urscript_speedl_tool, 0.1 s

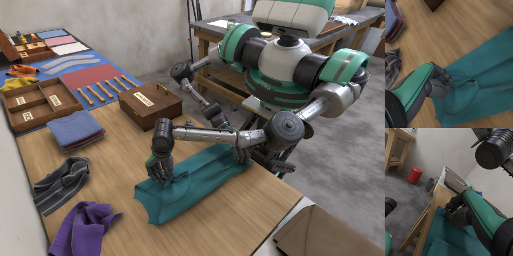R 200 613 574, 30 90 -31, 52 -42 -74, 0, tips 14 47 121, 23 56 125, 3 58 125, -12 51 122, -27 52 109. L -77 597 465, 27 91 -32, 59 -42 -69, 0, tips 17 -47 121, 21 -60 126, 5 -55 124, -12 -52 122, -28 -54 109. Base. Camera 641, 0 63 78, 100 0 0

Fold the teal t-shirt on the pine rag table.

speedl(in_tool([-0.001, 0.022, -0.005, 0.00, 0.00, 0.00]), a=5) # right
rq_move(255) # right
set_thumb([0.000, 0.000, 0.000]) # right
set_index([0.000, 0.000, 0.000]) # right
set_middle([0.000, 0.000, 0.000]) # right
set_ring([0.000, 0.000, 0.000]) # right
set_little([0.000, 0.000, 0.000]) # right
speedl(in_tool([-0.002, 0.036, 0.014, 0.00, 0.00, 0.00]), a=5) # left
rq_move(255) # left
set_thumb([0.000, 0.000, 0.000]) # left
set_index([0.000, 0.000, 0.000]) # left
set_middle([0.000, 0.000, 0.000]) # left
set_ring([0.000, 0.000, 0.000]) # left
set_little([0.000, 0.000, 0.000]) # left
set_base([0.000, 0.000, 0.00])
